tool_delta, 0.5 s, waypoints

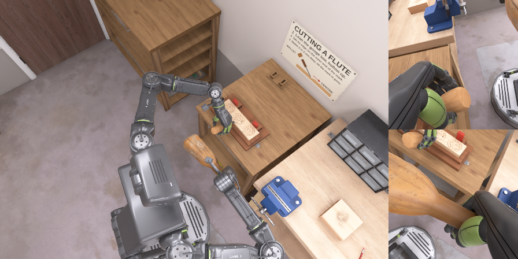R 83 1255 334, -37 93 -3, 71 31 63, 0, tips 13 51 118, 20 40 121, 5 35 117, -11 44 118, -27 47 108. L 88 1305 593, -29 93 -21, -77 -10 63, 30, tips -2 -21 122, 22 -64 125, 5 -68 125, -12 -70 122, -27 -63 109. Base. Camera 2278, -2 91 42, 100 2 0

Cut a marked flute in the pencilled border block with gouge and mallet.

R496592510489503534500t506528484i497478485m499500501r500500500l501500500 L500500500500500500484t511463489i499518493m499511496r501507498l500501500 B500500500
